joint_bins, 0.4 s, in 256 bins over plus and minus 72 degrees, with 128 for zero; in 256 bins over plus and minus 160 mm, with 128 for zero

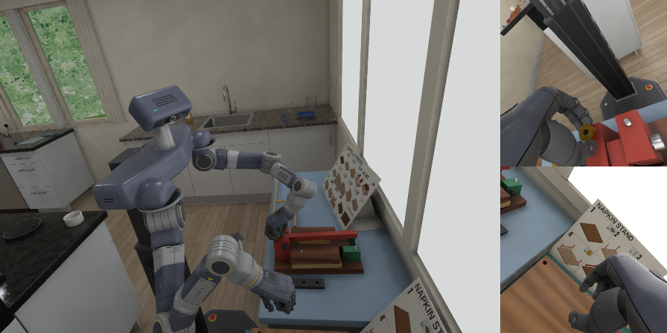R joints 73 45 -41 115 54 -105 -6, 414 -360 242, 0 0 -100, 99 17 0, 18, tips 15 24 125, 16 69 125, 7 44 74, -10 40 66, -22 39 59. L joints 16 72 -83 75 107 -103 -104, 381 31 142, -1 0 -100, 97 24 -1, 18, tips 16 -31 124, 24 -64 125, 7 -63 126, -10 -43 56, -22 -42 51. Torso joints 659. Base. Camera 486 -847 887, -18 88 -43, 98 13 -13

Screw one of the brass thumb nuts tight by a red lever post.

128 128 128 128 128 128 128 47 128 128 128 128 128 128 128 128 128 128 128 128 128 128 128 137 125 130 136 127 137 147 10 128 134 130 128 123 129 128 125 128 128 128 128 128 128 128 127 128 128 128
